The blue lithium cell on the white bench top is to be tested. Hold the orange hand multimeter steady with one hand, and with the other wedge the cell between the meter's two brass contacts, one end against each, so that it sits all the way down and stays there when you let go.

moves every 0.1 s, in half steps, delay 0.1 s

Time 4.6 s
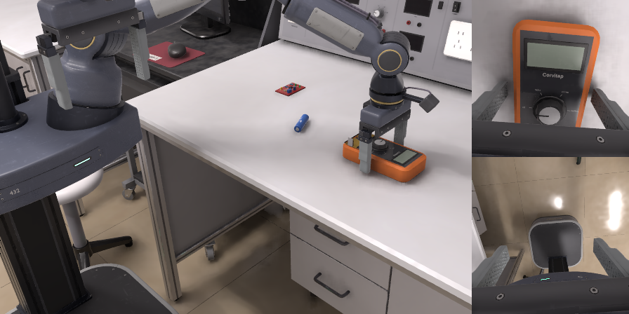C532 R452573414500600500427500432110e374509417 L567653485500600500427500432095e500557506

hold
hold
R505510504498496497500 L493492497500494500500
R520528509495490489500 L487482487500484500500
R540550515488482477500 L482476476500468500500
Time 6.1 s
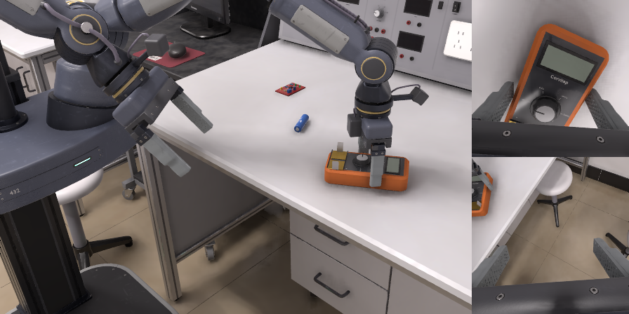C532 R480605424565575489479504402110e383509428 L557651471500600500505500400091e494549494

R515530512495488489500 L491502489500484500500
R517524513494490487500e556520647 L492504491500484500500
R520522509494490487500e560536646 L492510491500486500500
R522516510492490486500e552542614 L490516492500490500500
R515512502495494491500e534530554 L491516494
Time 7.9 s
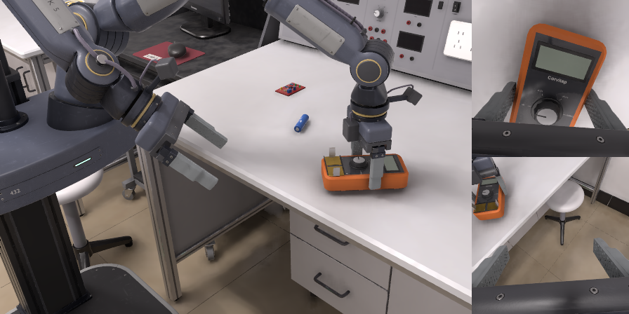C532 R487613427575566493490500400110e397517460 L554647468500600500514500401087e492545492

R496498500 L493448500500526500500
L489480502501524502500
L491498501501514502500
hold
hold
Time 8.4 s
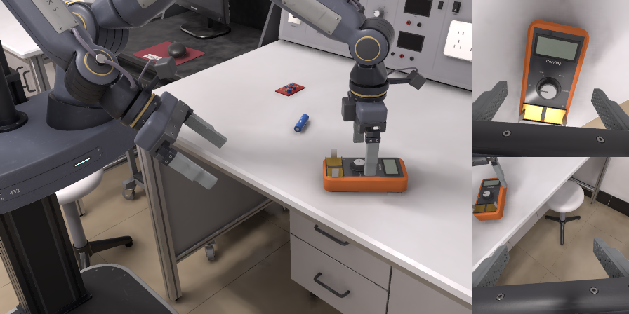C532 R486613427575566493490500400110e397517460 L553640468500600500499500400110e491541494

hold
L497516502500508500500
L498534504499514498500
L498550504499514498500
L498550501499508498500
L498542501500504500500
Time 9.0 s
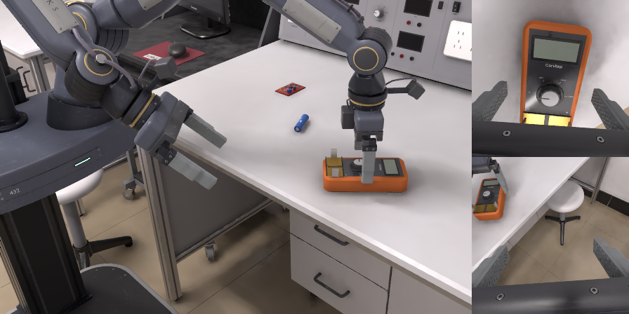C532 R486613427575566493490500400110e397517460 L553648469500600500491500400110e493546494

L498526501
L497512499
hold
L497498499
hold
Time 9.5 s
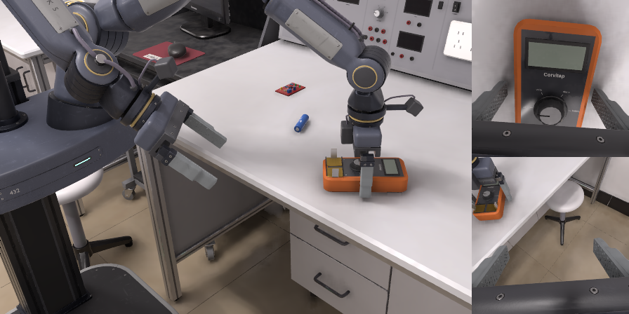C532 R486613427575566493490500400110e397517460 L553653469500600500490500401110e494548493

L497498499500500500460
L497498499500500500460
L498498501500500500460
hold
L498498501500500500472
hold
R499502503501500497500 L497496499
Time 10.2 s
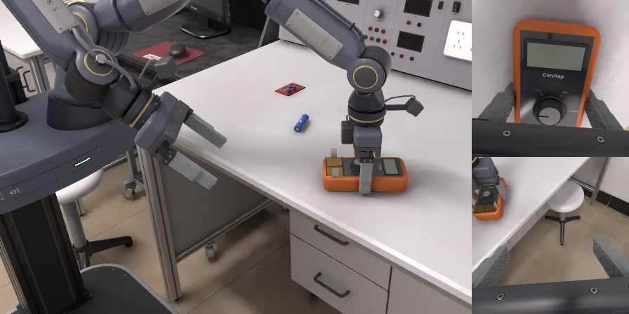C532 R486613427575566493490500400110e397517460 L553653469500600500490500401082e494549493

R511520510501494490500 L493488497500494500500
R524540520500488481500 L491482494500486500500
R540560530501480467500 L493486493499476498500
R547568534500474455500 L493498493499472498500
R538562528499478461500 L494506494500478500500
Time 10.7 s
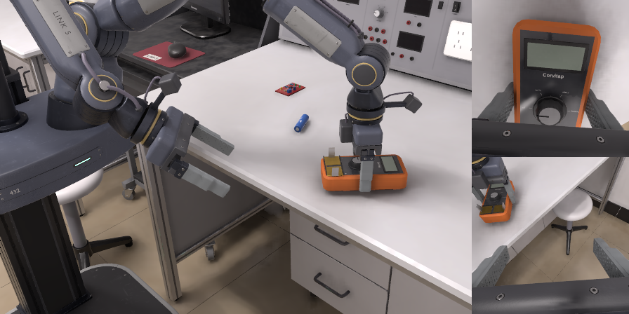C532 R493622432585553502501501400110e412536470 L552652468500600500502500400082e493547492

R523540519499486475500e546578509 L495506496500488500500
R509518511 L494502499
R502506503500498496500
R498498501
L497498499
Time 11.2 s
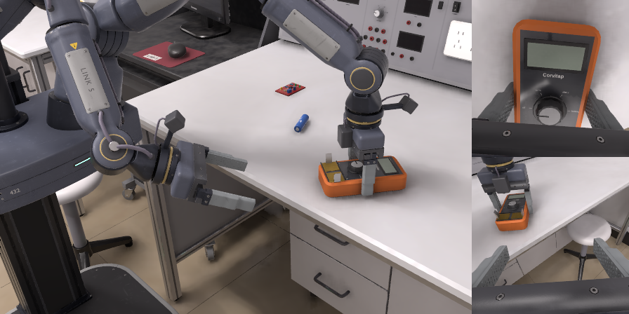C532 R498630435592539509510500400110e418546472 L552653467500600500510500400082e493548491

hold
hold
L497500499500500500528
hold
hold
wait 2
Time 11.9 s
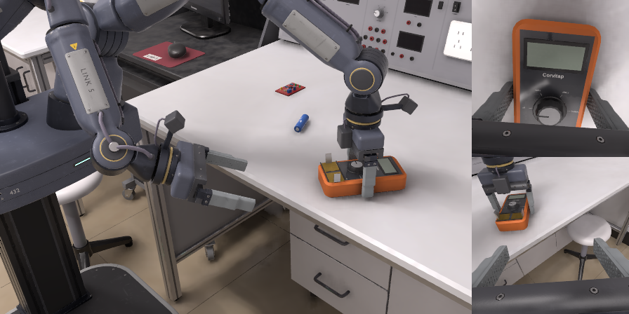C532 R498630435592539509510500400110e418546472 L552654467500600500510500400106e493548491

hold
R501500506 L498484501
R509502518 L497460499
R518504533 L495430508500496500500
R527506547 L489408523500488500500
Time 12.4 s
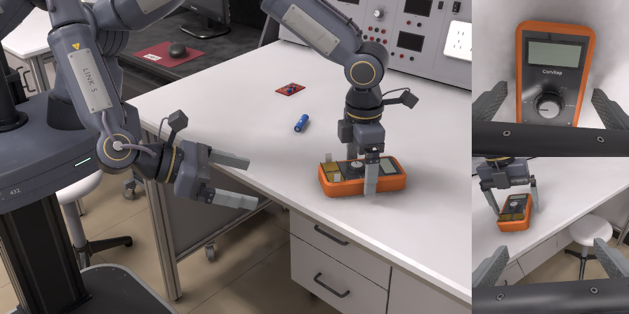C532 R500631438592539509510500400110e418546473 L552647467500600500511500401110e491543492

R532508555e496516531 L481416552500476500500
R531508558e496522535 L468452581500462500500
R534510559e495522534 L461484604500450500500
R536510558e496522528 L458498611500444500500
R536512555e499524524 L459500608500442500500
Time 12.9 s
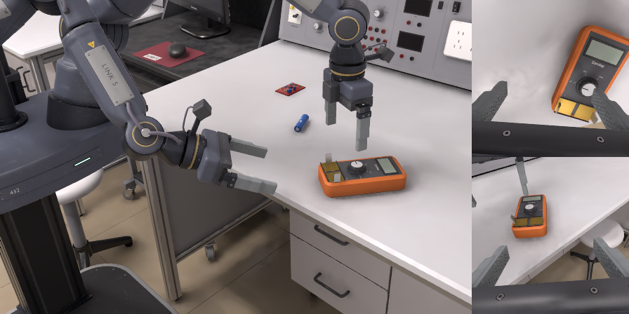C532 R509633453592539509510500400110e417551481 L544636488501600500544499410110e484529503

R539512551e503528520 L459502608500440500500
R542516545e507532512 L460504607501440502500
R549518538e512538504 L460508607501440502500
R552522527e516540495 L461512604500446500500
R553524517e520546487 L459516605500452500500
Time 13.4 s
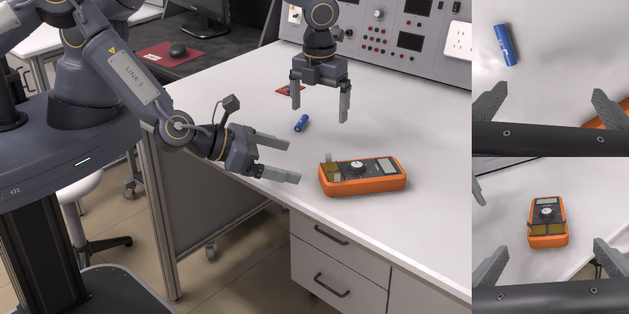C532 R522638464592539509510500400110e419560484 L535638515500600500583500444110e479523512

R543522509 L466516589500464500500
R531516504 L475512565500478500500
R517508501 L483506537502488499500
hold
L497498502
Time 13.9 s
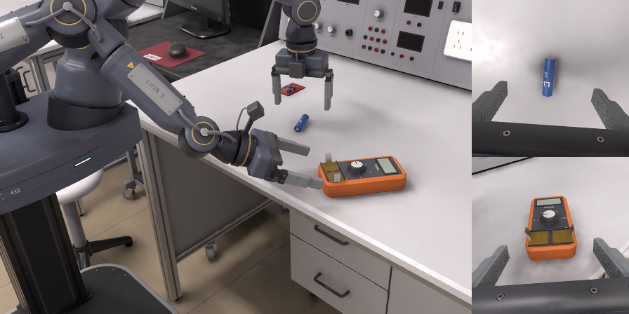C532 R529642465592539509510500400110e422566481 L529641530501600500592499462110e479522518

hold
hold
hold
R513510502 L496518500499502503460
R530524503 L496538500499502503460
R545536505 L497552502500500500460
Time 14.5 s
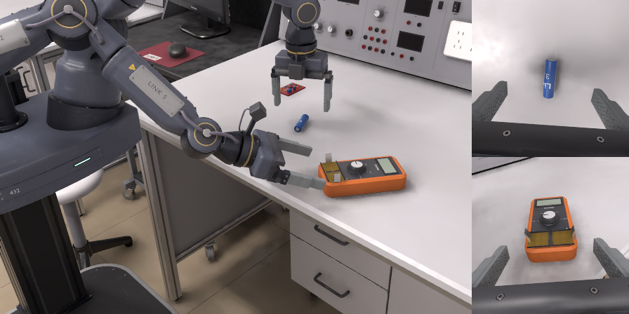C532 R532645465592539509510500400110e423570480 L529645530499600500592501461103e481525518

R547536504 L498548501500500500460
R535526504 L496536500500500500460
R524516504 L497526499500500500468
R511504503 L497512499
hold
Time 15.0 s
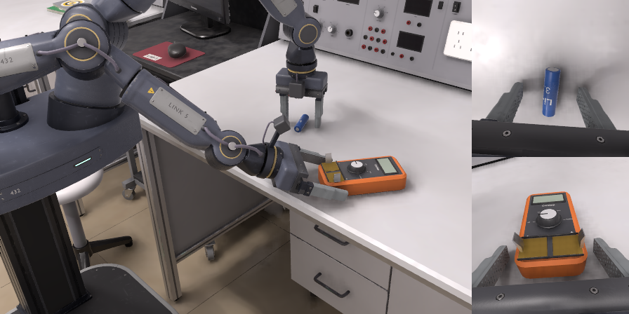C532 R541651466592539509510500400110e426580474 L529654530499600500592501461056e486530517

hold
hold
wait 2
R498496501500500500460 L497498499500500500460
R498498501500500500460 L497498499500500500460
R497498499500500500460 L497498499500500500460
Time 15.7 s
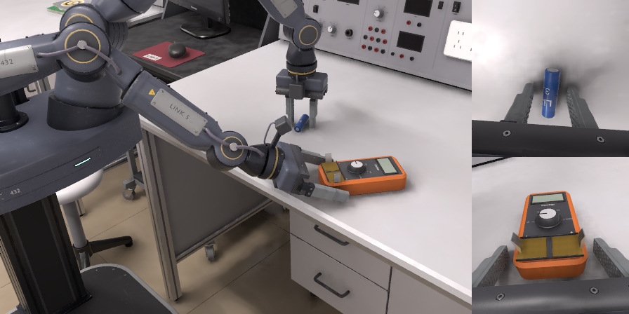C532 R541651466592539509510500400110e427580474 L529654530499600500592501461040e486531517

L498498501499500498460
R497496499502500499462
hold
hold
hold
L497484495
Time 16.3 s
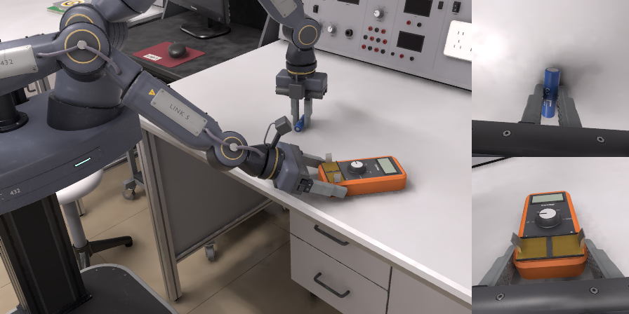C532 R541651466592539509510500400082e427580474 L529654530500600500592500461017e486530518

L499460487
L503434467502496499500
L506416445502486499500
L509422417500478500500
L511446397500472500500
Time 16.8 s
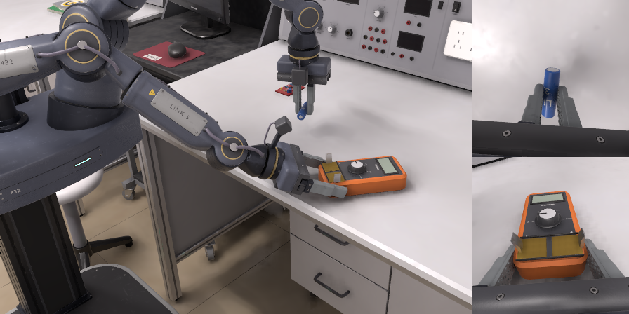C532 R541651466592539509510500400082e427580474 L531639519500600500595500469017e478522512

L514470383500470500500
L515486376500466500500
L515494376500466500500e505518431
L515496376500466500500
L514500378499472498500
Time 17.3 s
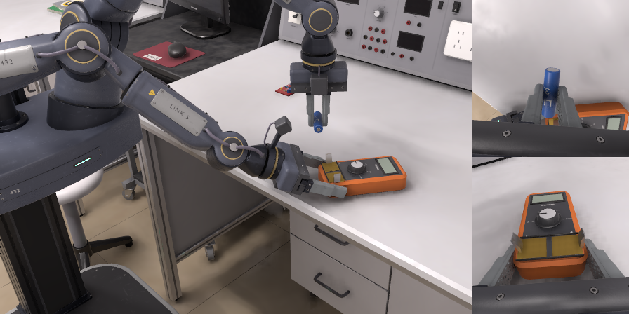C532 R541651466592539509510500400082e427580474 L535635488500600501600500497017e476524494

L515506380499476498500
L512512398499482498500
L508518429
L503516463
R497498502
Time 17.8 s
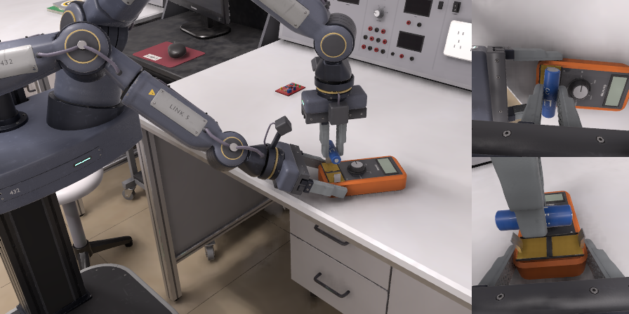C532 R541651466592539509510500400082e427580474 L538638466500600500600500510017e477531481

hold
hold
L497498499
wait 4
L496502500
L496506500
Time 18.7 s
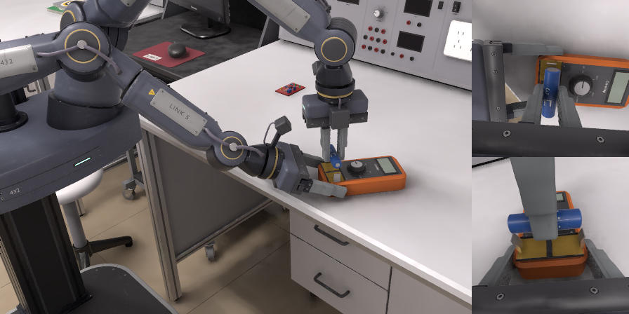C532 R541651466592539509510500400082e427580474 L538639466500600500600500510017e477531481

L496510500
L496512500
L496514500
L497514499
L498516501
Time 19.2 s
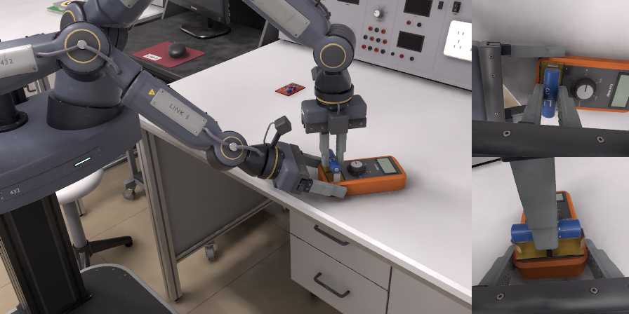C532 R541651466592539509510500400082e426580474 L538642466501600500600499510017e479533480

L498516501
L497516502
L496516500501500502500
L496516500
L496516500
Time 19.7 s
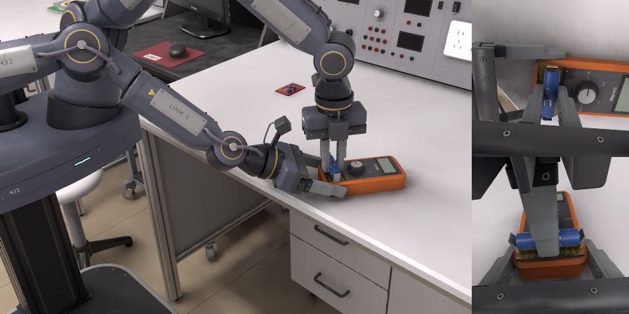C532 R541651466592539509510500400082e427580474 L538645466500600500600500510017e480535479

hold
hold
hold
L496506500500500500512
L496498500
hold
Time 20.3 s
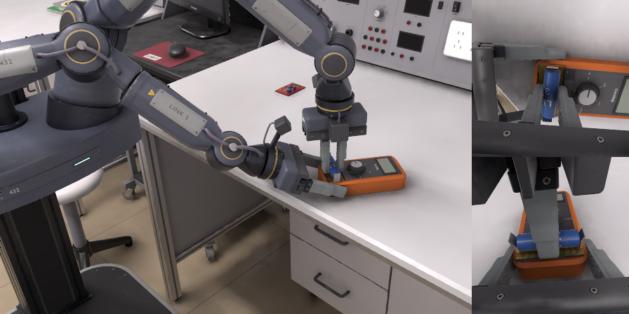C532 R541651466592539509510500400082e426580474 L538645466500600500600500510017e480535479

hold
hold
L496494500
L497476499
L502456499
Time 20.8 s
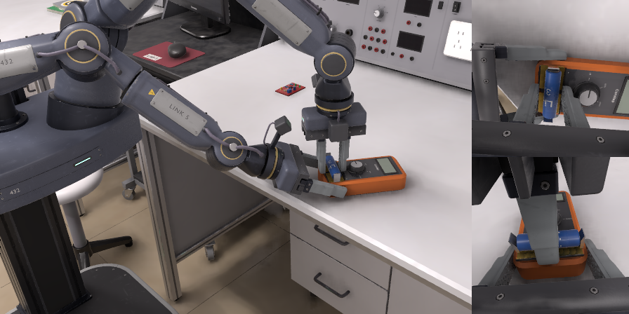C532 R541651466592539509510500400082e426580474 L538644466500600500600500510029e479534480

L520446502
L534450505
L529468505
L510488501
hold
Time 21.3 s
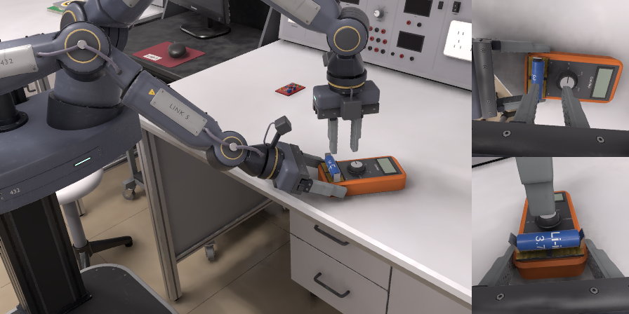C532 R541651466592539509510500400082e427580474 L543635467500600500600500510029e479533482

hold
R498498501500500500528 L503498501502516499540
L508500502502534499540
L511502503500554500540
L513502502500568500540
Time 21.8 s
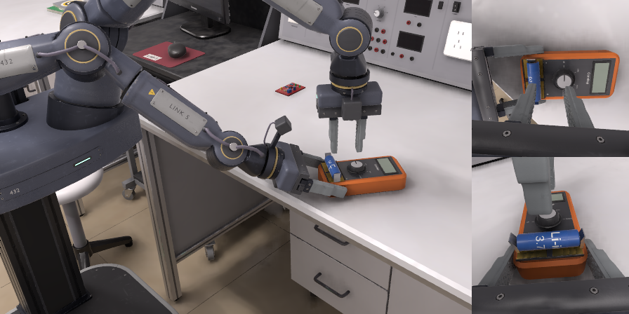C532 R541651466592539509510500400087e426580474 L545635467500600501599500489050e481534483

L513502502500578500540
R494496499 L512502500500580500540
R483494496 L510502501500580500531
R471492492 L508504502499578498500
R456488482e489472523 L508506502499580498500
